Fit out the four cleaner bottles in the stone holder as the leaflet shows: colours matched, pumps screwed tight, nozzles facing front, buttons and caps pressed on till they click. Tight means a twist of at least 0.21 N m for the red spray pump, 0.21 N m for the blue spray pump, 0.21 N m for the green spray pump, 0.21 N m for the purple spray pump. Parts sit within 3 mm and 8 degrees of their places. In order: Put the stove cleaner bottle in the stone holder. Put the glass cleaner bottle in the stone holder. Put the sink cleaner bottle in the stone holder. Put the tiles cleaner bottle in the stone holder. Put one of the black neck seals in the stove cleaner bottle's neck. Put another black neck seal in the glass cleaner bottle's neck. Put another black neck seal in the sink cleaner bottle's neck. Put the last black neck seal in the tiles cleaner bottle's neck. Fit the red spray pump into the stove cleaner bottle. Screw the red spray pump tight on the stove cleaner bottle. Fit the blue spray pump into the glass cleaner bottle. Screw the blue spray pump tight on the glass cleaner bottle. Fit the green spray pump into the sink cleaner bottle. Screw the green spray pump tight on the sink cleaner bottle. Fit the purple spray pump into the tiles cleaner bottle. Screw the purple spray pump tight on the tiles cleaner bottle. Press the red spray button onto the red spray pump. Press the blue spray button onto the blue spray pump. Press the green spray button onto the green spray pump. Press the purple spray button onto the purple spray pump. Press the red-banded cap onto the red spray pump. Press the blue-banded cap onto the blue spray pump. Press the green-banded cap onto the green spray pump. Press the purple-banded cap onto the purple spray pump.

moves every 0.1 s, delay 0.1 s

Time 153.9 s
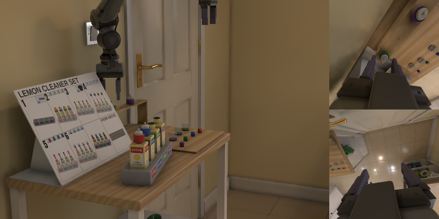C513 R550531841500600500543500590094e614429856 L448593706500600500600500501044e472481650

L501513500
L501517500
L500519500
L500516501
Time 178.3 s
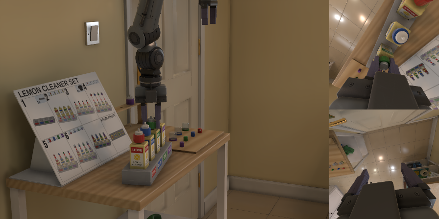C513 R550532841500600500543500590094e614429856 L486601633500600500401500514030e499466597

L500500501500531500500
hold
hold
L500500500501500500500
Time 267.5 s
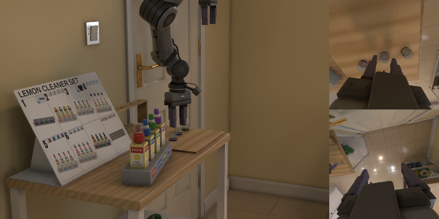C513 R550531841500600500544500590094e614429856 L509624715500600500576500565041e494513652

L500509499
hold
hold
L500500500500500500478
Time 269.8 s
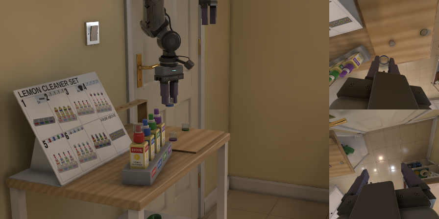C513 R550531841500600500543500590094e614429856 L499589677500600500576500565029e492483611

L488483450
L488484450
L488484450
L487485450
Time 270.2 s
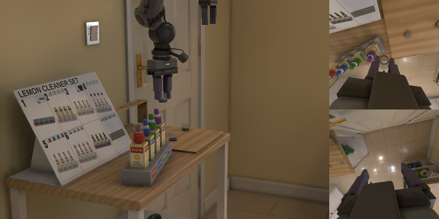C513 R550531841500600500543500590094e614429856 L493582655500600500576500565029e501467596

L487487449
L488489448
L487491448
L487495449
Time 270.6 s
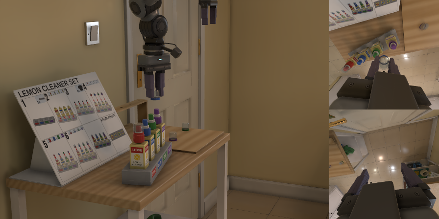C513 R550531841500600500543500590094e614429856 L488577635500600500576500565029e512452587

L488504452
L490512458
L494517473
L498518487
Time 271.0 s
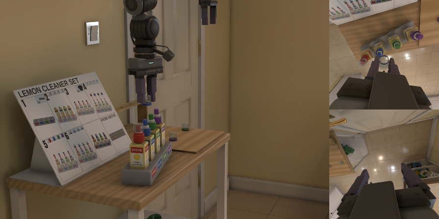C513 R550532841500600500543500590094e614429856 L482580616500600500576500565029e514450586

L499511497
hold
hold
L500500500
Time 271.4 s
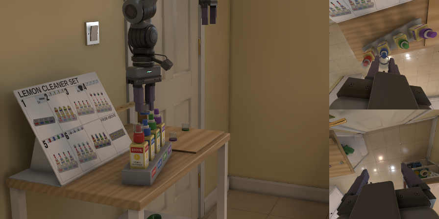C513 R550531841500600500543500590094e614429856 L482584614500600500576500565029e513451587

L500501500
L500507500
L500513500
L501516501
L500516500
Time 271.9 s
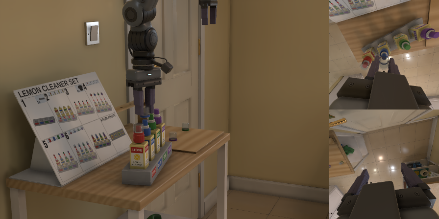C513 R550531841500600500543500590094e614429856 L482588614500600500576500565029e511455588

L500512500
L500508500
L500507500
L500507500
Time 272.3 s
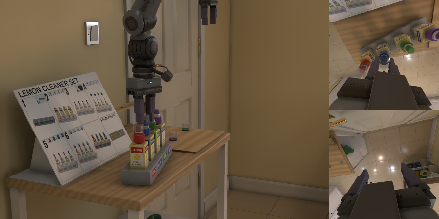C513 R550531841500600500543500590094e614429856 L482593614500600500576500565029e509458589

L500506500
L500506500
hold
hold
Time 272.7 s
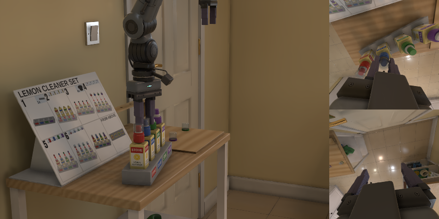C513 R550532841500600500543500590094e614429856 L481594614500600500576500565029e509459589

L500503500
L500501500500500500512
hold
hold
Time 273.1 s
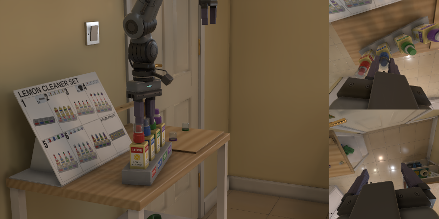C513 R550532841500600500543500590094e614429856 L482594614500600500576500565029e509459589

hold
hold
hold
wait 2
L500489500
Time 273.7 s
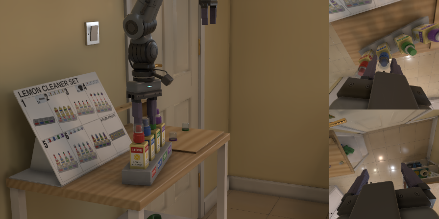C513 R550531841500600500543500590094e614429856 L482594614500600500576500565041e509459589

L501477501
L501467505
L503464513
L507472527
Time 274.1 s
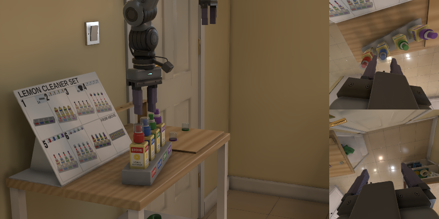C513 R550531841500600500543500590094e614429856 L482581617500600500576500565041e513450587

L512485540
L514496549
L514504550
L513509550
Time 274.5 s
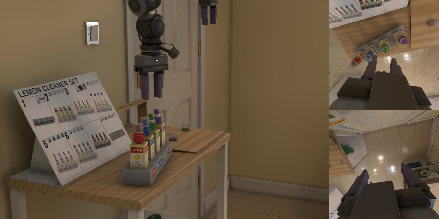C513 R550531841500600500543500590094e614429856 L488578636500600500576500565041e510455588

L514511550
L513513549e475532520
L513515548
L512515548
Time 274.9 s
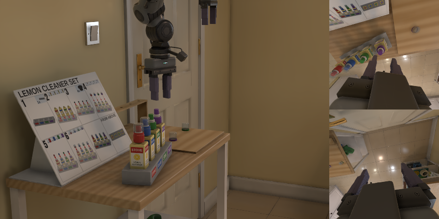C513 R550532841500600500543500590094e614429856 L495584658500600500576500565041e500469597

L514517547
L513517548
L513517548
L513517547
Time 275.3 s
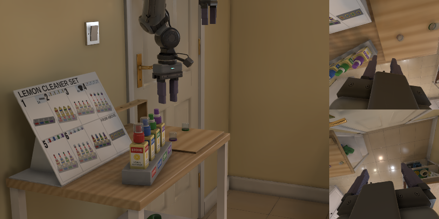C513 R550531841500600500543500590094e614429856 L501591679500600500576500565041e492486613

L513516547e487532544
L513516548e489529546
L513517548e494529547
L513517547e498528547
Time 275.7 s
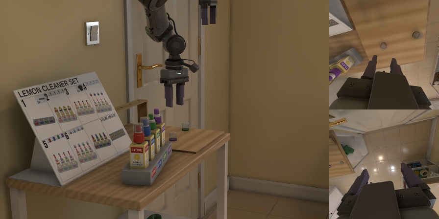C513 R550531841500600500543500590094e614428856 L508599700500600500576500565041e488500633

L513517547500499500500e501525547
L512518547e504522547
L512520545
L511522541
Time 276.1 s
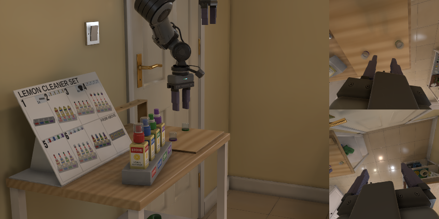C513 R550531841500600500543500590094e614428856 L514607720500600500576500566041e490510654

L510524535
L507522522
L503518511
L500510503
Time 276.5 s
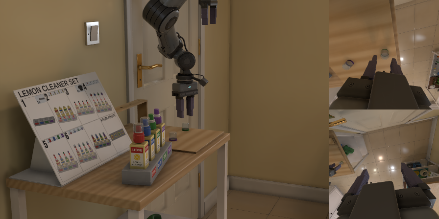C513 R550531841500600500543500590094e614428856 L517617731500600500575500566041e495515665

hold
hold
hold
L500510500
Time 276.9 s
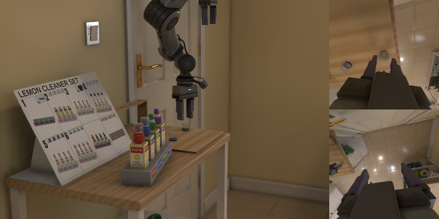C513 R550531841500600500543500590094e614429856 L517618731500600500576500566041e496515665

L500521499
L501522499e504503506
L500517500
L499509501
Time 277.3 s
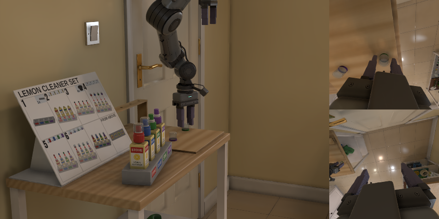C513 R550531841500600500543500590094e614428856 L517626731500600500576500565041e498517668

hold
hold
L500500499500501500478
hold
hold
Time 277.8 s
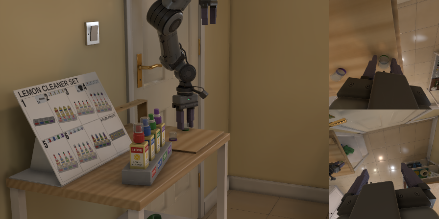C513 R550531841500600500543500590094e614429856 L517627731500600500576500565041e498517668

hold
hold
hold
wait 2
L499489498
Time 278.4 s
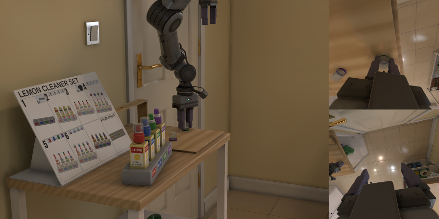C513 R550531841500600500543500590094e614429856 L517626731500600500576500565029e498517668

L498478494
L495470485
L493466476
L490466466e485482464
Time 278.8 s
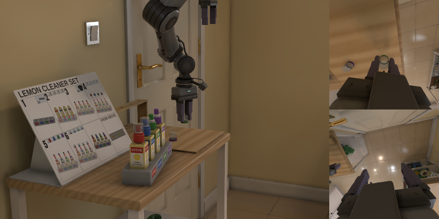C513 R550531841500600500543500590094e614429856 L515614725500600500576500565029e493513659

L489469461e486479460
L488473458e490478458
L488476456e493477456
L487478455e497475455
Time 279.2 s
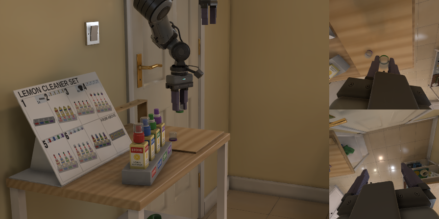C513 R550532841500600500543500590094e614429856 L509600704500600500576500565029e488503640

L487480454e500472454
L487481454
L487482454
L487483453
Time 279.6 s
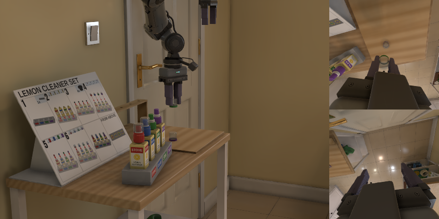C513 R550531841500600500543500590094e614429856 L503593687500600500576500565029e489491620

L487484453
L487484453
L487484453
L486484453
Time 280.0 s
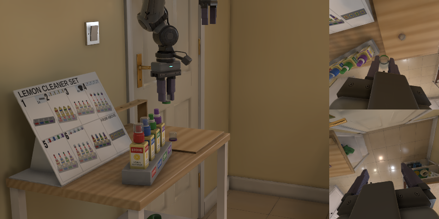C513 R550531841500600500543500590094e614429856 L496585663500600500576500565029e496475602

L486485453
L486487453
L487490453
L487496455
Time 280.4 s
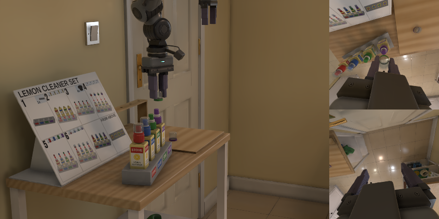C513 R550531841500600500543500590094e614429856 L490580645500600500576500565029e506460591

L488502460
L493509473
L496513486
L499509496
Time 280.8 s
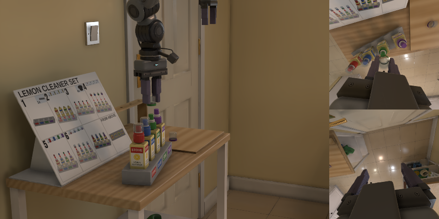C513 R550532841500600500543500590094e614429856 L486583633500600500576500565029e509457589

L500503499
hold
hold
L500507501
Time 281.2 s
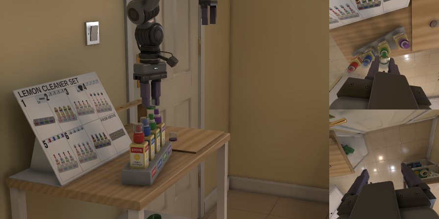C513 R550531841500600500543500590094e614429856 L486584633500600500576500565029e509457589

L500514501
L501516500
L500515500
L500512500
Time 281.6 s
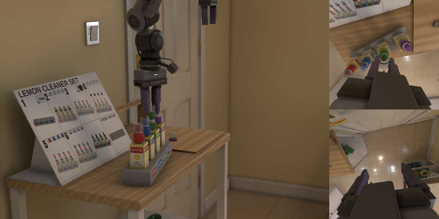C513 R550531841500600500543500590094e614429856 L486591633500600500576500565029e507461591

L500509500
L500507500
L500506500
L500506500
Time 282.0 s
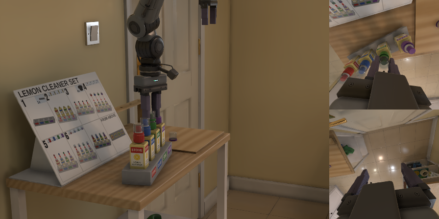C513 R550531841500600500543500590094e614429856 L486594633500600500576500565029e506464592

L500506500
L500505500
hold
L501503500
L501501500500499500512
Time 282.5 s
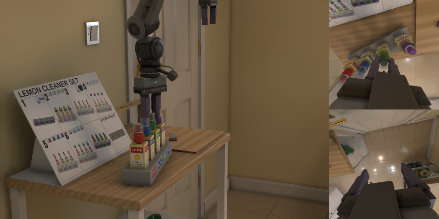C513 R550532841500600500543500590094e614429856 L486594633500600500576500565029e506464592

hold
L500501500500500500500
hold
hold
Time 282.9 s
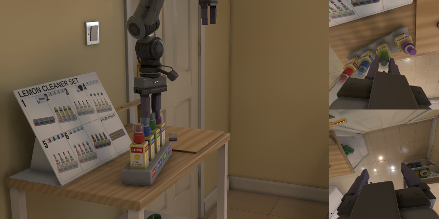C513 R550531841500600500543500590094e614429856 L486594633500600500576500565041e506464592

hold
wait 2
L500489500
L500477500
L501467504
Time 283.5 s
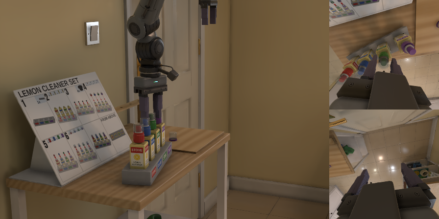C513 R550531841500600500543500590094e614429856 L486591633500600500576500565041e507461591

L503463513
L507472526
L510485538
L512499547
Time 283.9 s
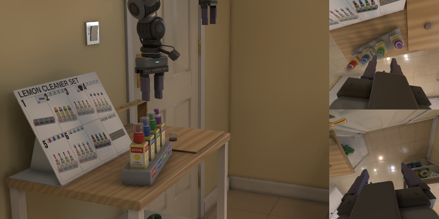C513 R550532841500600500544500590094e614429856 L489577643500600500576500565041e507458590

L512510547e475530520
L512517546
L510520545
L512523544
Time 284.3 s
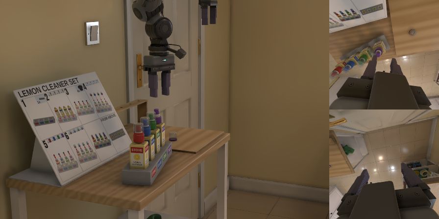C513 R550531841500600500543500590094e614429856 L495584663500600500576500565041e497472601

L512524544
L512526542
L511529539
L510533536
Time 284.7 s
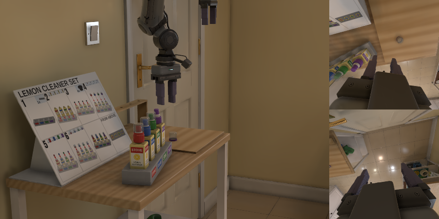C513 R550531841500600500543500590094e614429856 L500594680500600500576500565041e491489616

L508535533e495530535
L507536527e499526531
L504536519e503522525
L503530510
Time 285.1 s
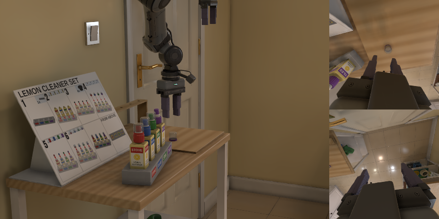C513 R550531841500600500543500590094e614428856 L503610693500600500576500565041e491501630

L501520504
L500510500
hold
hold
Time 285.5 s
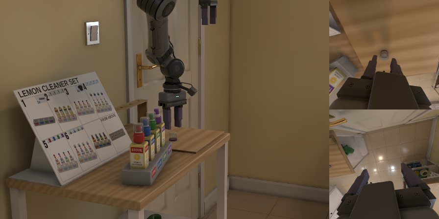C513 R550532841500600500543500590094e614428856 L504617695500600500576500565041e492504633

hold
L501510501
L500521501
L501522501
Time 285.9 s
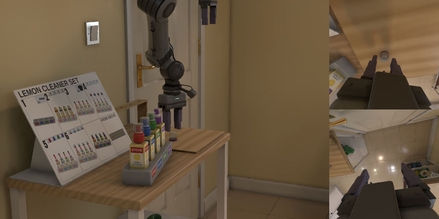C513 R550531841500600500544500590094e614429856 L504622695500600500576500565041e493506634

L500517500
L500509500
hold
hold
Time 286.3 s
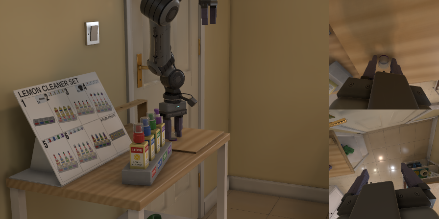C513 R550531841500600500543500590094e614428856 L504627695500600500576500565041e494508636

L500500500500500500478
hold
hold
hold
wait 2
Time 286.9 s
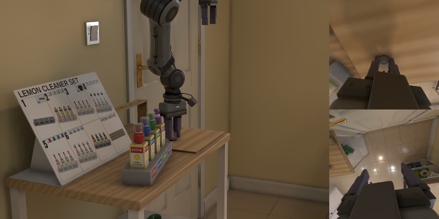C513 R550531841500600500543500590094e614429856 L504627695500600500576500565028e494508636

hold
hold
L499489499
L499478498
L497467494e491483485
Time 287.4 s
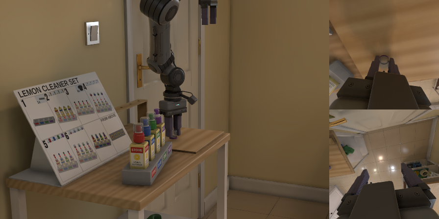C513 R550531841500600500543500590094e614429856 L504622695500600500576500565028e493506634

L497460490e491478480
L495457483e493474475
L494459477
L492462472
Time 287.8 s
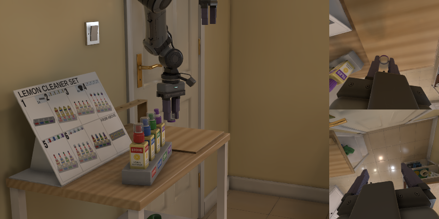C513 R550531841500600500543500590094e614429856 L501601686500600500576500565028e490495623

L490465467
L489469463
L488472460
L489475459
